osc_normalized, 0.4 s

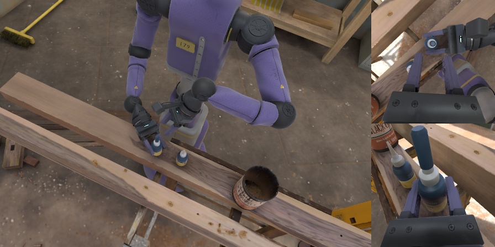R 350 19 947, 53 82 -21, 84 -55 0, 35. L 328 35 1075, 34 -37 -86, -74 -67 0, 30. Camera 693 169 1760, -50 -11 -86, -41 91 12

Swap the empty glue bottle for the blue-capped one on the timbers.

[0.000, 0.000, 0.000, 0.000, 0.000, 0.000, 0.24, 0.050, -0.058, -0.165, 0.000, 0.000, 0.000, 0.10]
